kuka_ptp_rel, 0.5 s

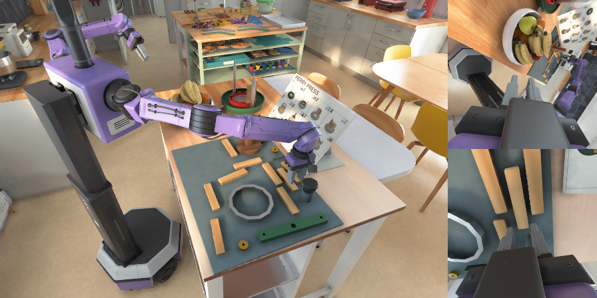R joints 110 80 46 42 -42 -91 -75, 370 -765 969, 0 0 -100, 87 -50 0, 34. L joints 127 76 66 112 -15 -85 57, 442 204 1199, 0 -71 -71, 1 -71 71, 20. Torso joints 827. Base. Camera -318 -1001 1674, 58 51 -64, 65 -76 -1

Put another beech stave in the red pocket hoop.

R: PTP_REL {A1 -4.56, A2 -1.71, A3 -0.74, A4 -2.01, A5 3.40, A6 3.26, A7 -2.69}
R: GRIP(35.5)
L: PTP_REL {A1 -0.03, A2 -0.13, A3 0.00, A4 -0.08, A5 0.01, A6 0.05, A7 -0.01}
